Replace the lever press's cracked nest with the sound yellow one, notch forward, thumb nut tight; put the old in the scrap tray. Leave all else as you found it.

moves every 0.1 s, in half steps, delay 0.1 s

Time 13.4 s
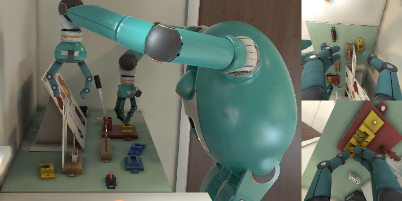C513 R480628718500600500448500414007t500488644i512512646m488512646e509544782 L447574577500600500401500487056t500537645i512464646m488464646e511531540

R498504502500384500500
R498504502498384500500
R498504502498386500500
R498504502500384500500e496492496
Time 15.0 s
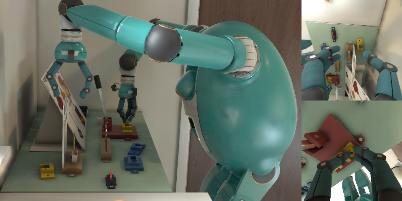C513 R480628718500600500553500585007t500488644i512512646m488512646e507540781 L447574577500600500401500487056t500537645i512464646m488464646e510531540

hold
R498498500500508500500
R498494500500520500500t500503499i500496499m500496499
R498494500500558500500t500497500i500502500m500502499
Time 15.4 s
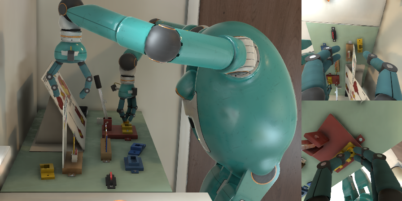C513 R480628718501600500558499581007t500488644i512512646m488512646e507540781 L447574577500600500401500487056t500537645i512464646m488464646e510531540

R498496500500596502500t500493501i500506501m500506500
R500498498502614502500t500492502i500507501m500506500
R500500500502616500500
R500502500500618500500e500500500
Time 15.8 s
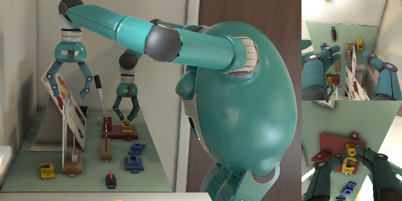C513 R480627718500600500599500516019t500481645i512517647m488518646e508541782 L447574577500600500401500487056t500537645i512464646m488464646e510531540

R500500500500618500500
R500500500500618500500
R500500500500618500500
R500500500502616500500
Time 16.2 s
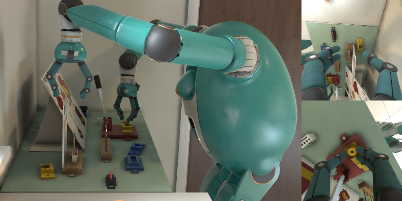C513 R480627718500600500575500434020t500481645i512518647m488518646e508542782 L447574577500600500401500487056t500537645i512464646m488464646e510531540

R502500500502618500500
R500502500500618500500e502500502
R500500500500616500500
R500500500500616500500
